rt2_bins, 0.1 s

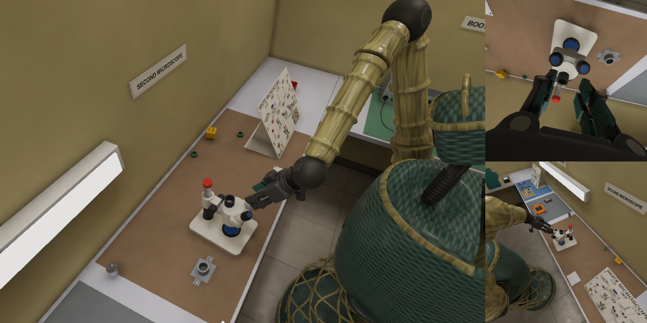R 474 171 288, 55 3 -84, -6 100 0, 42. Base. Camera 265 689 1020, 32 -61 -72, -84 -53 7

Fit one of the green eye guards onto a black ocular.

0 145 114 128 127 133 130 159 128 128 128
